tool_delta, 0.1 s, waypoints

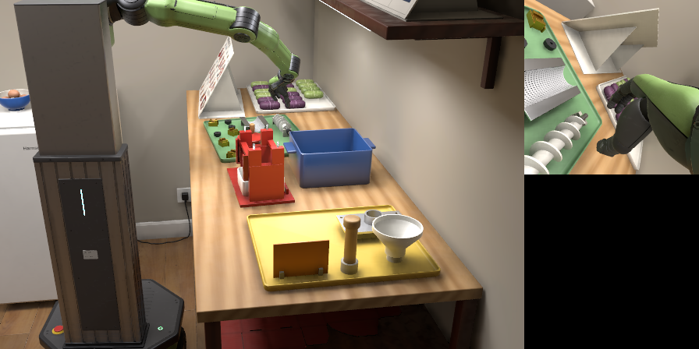R 72 652 2176, 24 91 35, -55 -17 82, 56, tips 15 11 124, 24 82 125, 6 82 125, -10 40 66. Base. Camera 763, 0 40 91, 100 1 0

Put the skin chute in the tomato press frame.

R522428492500508492499t500500500i500500500r500500500 B500500500
